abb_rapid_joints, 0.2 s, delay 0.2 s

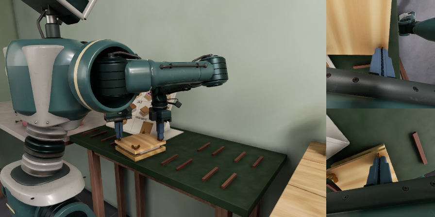R joints 90 26 -107 105 -94 74 98, 408 -71 68, -1 -1 -100, -32 -95 1, 2. L joints 103 23 -122 126 -96 62 -12, 305 79 69, 0 1 -100, -92 38 0, 2. Torso joints 412. Base. Camera -314 -694 434, 74 62 -25, 64 -77 -2
T_ROB_R: MoveAbsJ [90.4,25.9,-107.1,104.8,-93.8,74.2,98.1], vmax, fine, tool0;
T_ROB_R: g_MoveTo 2.0;
T_ROB_L: MoveAbsJ [103.3,23.4,-122.5,126.5,-96.1,61.7,-11.5], vmax, fine, tool0;
T_ROB_L: g_MoveTo 2.0;
Set_torso [411.8];
Set_base [0.0,0.0,0.0];

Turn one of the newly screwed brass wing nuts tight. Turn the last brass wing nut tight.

T_ROB_R: MoveAbsJ [89.9,25.8,-106.8,103.8,-93.8,73.6,98.9], vmax, fine, tool0;
T_ROB_R: g_MoveTo 42.0;
T_ROB_L: MoveAbsJ [102.8,23.2,-122.2,126.8,-96.3,61.4,-11.1], vmax, fine, tool0;
T_ROB_L: g_MoveTo 43.2;
